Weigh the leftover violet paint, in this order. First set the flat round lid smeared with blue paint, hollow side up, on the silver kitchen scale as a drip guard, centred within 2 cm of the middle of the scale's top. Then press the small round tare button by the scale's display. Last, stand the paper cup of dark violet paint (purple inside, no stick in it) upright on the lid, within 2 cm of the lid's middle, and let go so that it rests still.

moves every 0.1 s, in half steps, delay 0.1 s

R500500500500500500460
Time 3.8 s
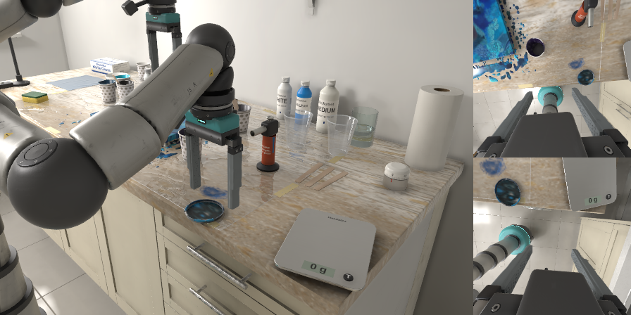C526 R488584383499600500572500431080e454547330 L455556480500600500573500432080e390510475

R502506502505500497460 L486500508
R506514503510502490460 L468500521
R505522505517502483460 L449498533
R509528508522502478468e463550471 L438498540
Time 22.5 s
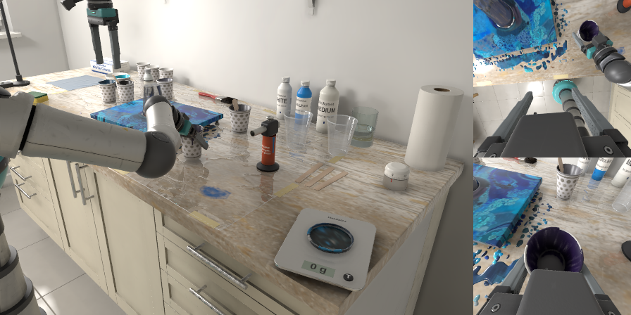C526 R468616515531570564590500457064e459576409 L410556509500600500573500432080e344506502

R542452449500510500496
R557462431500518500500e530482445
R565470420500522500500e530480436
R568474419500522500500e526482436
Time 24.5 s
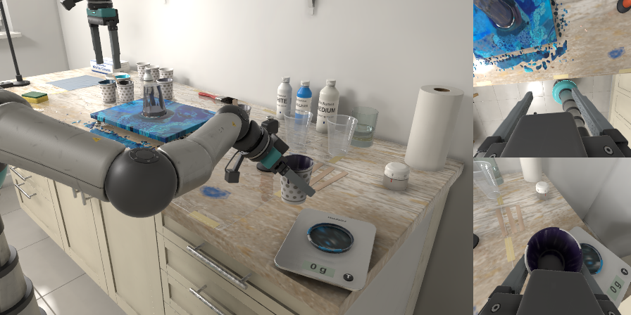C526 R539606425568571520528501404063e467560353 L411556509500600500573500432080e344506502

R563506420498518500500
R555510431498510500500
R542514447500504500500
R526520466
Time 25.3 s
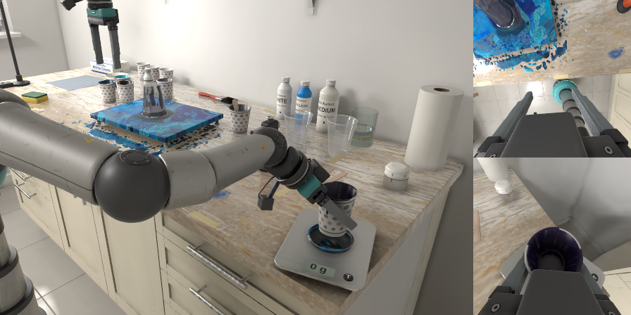C526 R553610408569571514519500402063e466559350 L411556509500600500573500432080e344506502

hold
hold
R500500502
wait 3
R498510500
R498520498
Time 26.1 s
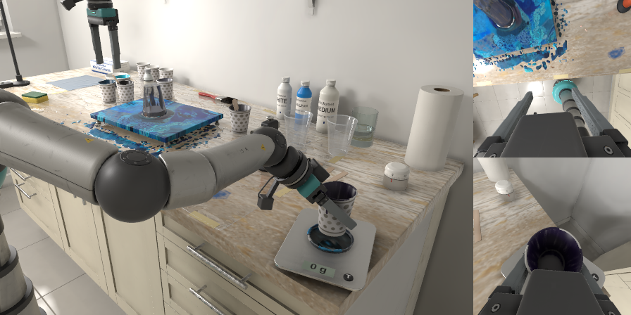C526 R553611408569571514519500402063e466560350 L410556509500600500573500432080e344506502

R500522498
R500520498
R498516498
R500512498
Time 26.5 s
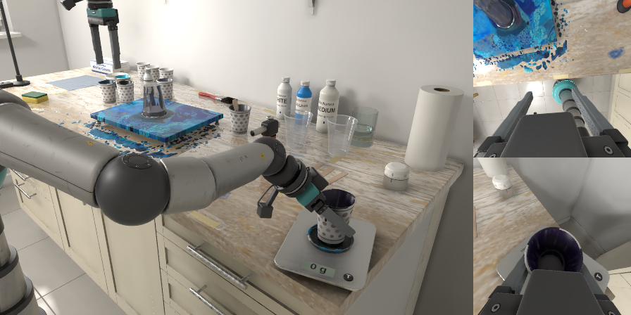C526 R553616407569571514519500402063e466561351 L410556509500600500573500432080e344506502

hold
R500504500
hold
hold
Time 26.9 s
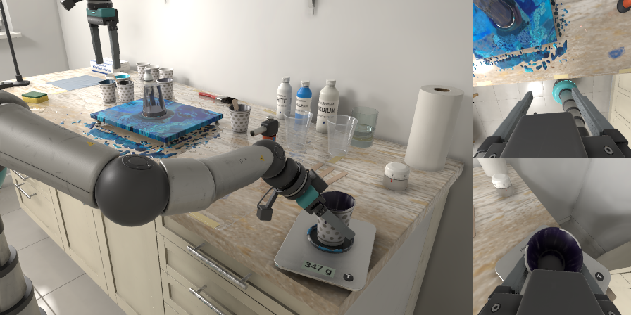C526 R553616407570570514519500402063e466561351 L410556509500600500573500432080e344506502

R500504500500500500517
hold
hold
hold
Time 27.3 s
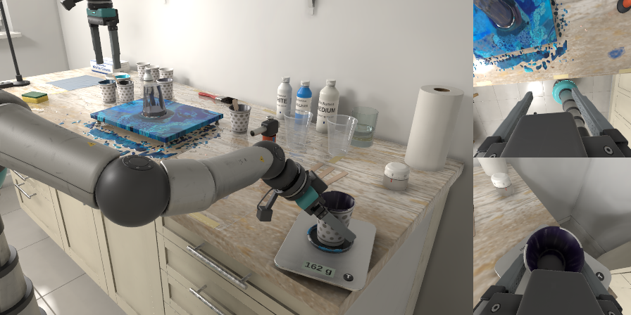C526 R553617407570570514519500402080e466561351 L411556509500600500573500432080e344506502

hold
hold
R492492499
R480480496
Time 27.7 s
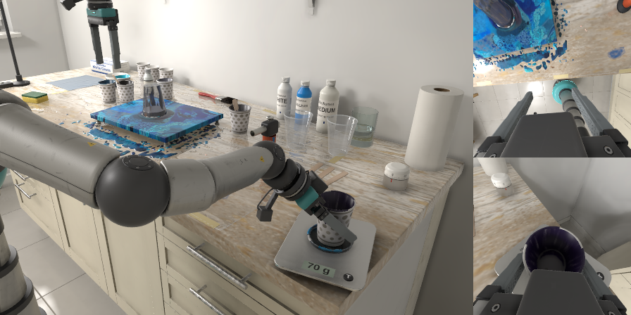C526 R552616407570570514519500402080e465561350 L411556509500600500573500432080e344506502

R467466492
R451450489
R443440490
R443434490
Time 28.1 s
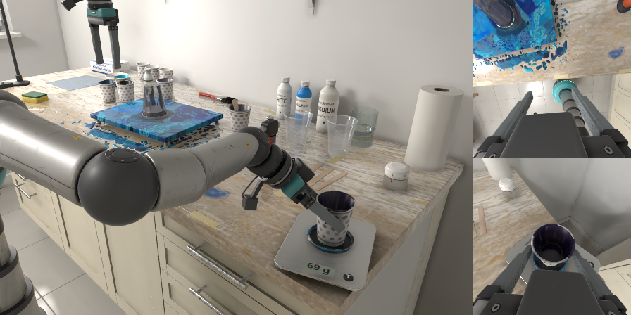C526 R543606405570570514519500402080e463554342 L410556509500600500573500432080e344506502

R449430491
R459432491
R469438494
R476452496
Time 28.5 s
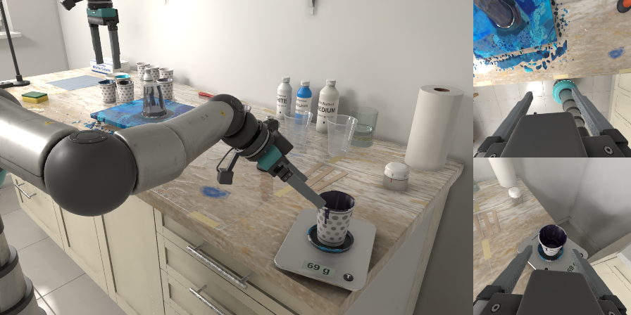C526 R533591403570570514519500402080e459546336 L410556509500600500573500432080e344506502

R486468498
R494486499
hold
hold
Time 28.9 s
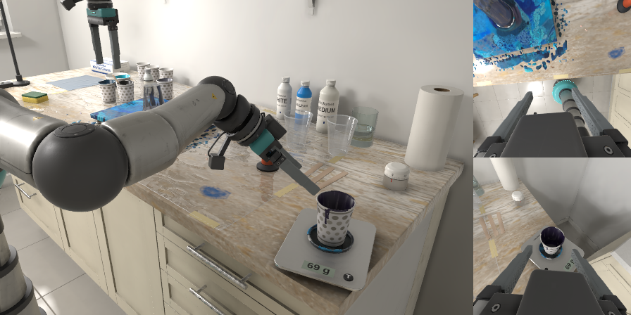C526 R531587403570571514519500402080e458545335 L410556509500600500573500432080e344506502

hold
hold
hold
hold
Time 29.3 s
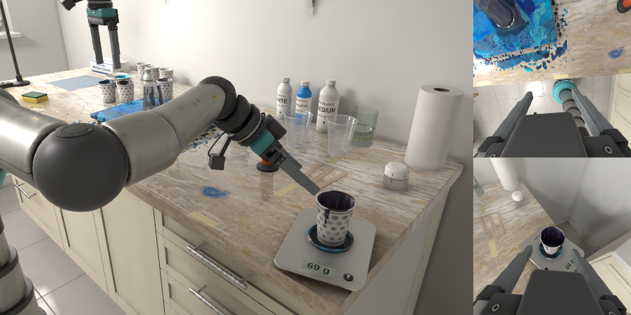C526 R531587403570571514519500402080e458545335 L410556509500600500573500432080e344506502

hold
hold
hold
hold
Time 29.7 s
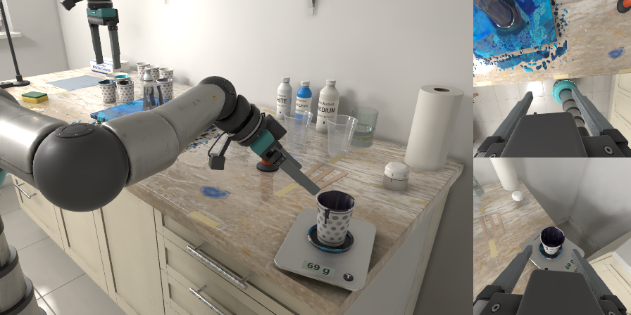C526 R531587403570571514519500402080e458545335 L410556509500600500573500432080e344506502

done
